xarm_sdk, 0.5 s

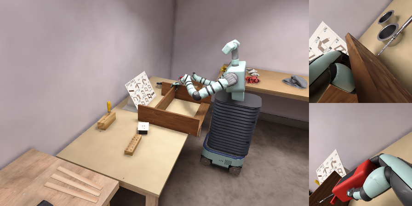R 623 -148 851, 10 99 0, 99 -10 0, 36, tips 13 15 105, 18 64 105, 3 63 105. L 623 118 826, 15 0 -99, -99 0 -15, 12, tips 14 -27 104, 18 -52 105, 7 -53 105. Base. Camera 27 2137 1787, 33 -82 -47, -92 -39 4
right.set_servo_cartesian([622.7, -148.2, 850.7, 123.9, -89.7, 140.2])
right.set_gripper_position(384)
right.move_thumb(13.0, 14.6, 104.7)
right.move_index(17.7, 64.0, 105.1)
right.move_middle(3.1, 63.3, 105.1)
left.set_servo_cartesian([623.1, 118.2, 826.2, -171.4, 0.1, -89.8])
left.set_gripper_position(130)
left.move_thumb(13.5, -27.4, 103.9)
left.move_index(18.2, -52.0, 105.3)
left.move_middle(6.7, -52.7, 104.7)
base.move(0.0, 0.0, 0.0)

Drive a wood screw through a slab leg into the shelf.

right.set_servo_cartesian([621.4, -138.7, 852.2, 10.6, -89.2, 253.5])
right.set_gripper_position(231)
right.move_thumb(15.4, 43.6, 95.8)
right.move_index(17.6, 54.0, 103.3)
right.move_middle(3.8, 49.4, 100.6)
left.set_servo_cartesian([622.4, 117.3, 828.7, -171.3, 0.1, -89.9])
left.set_gripper_position(0)
left.move_thumb(21.5, -69.4, 74.9)
left.move_index(15.9, -20.2, 86.4)
left.move_middle(4.4, -36.0, 96.0)
base.move(-0.1, -0.1, 0.0)
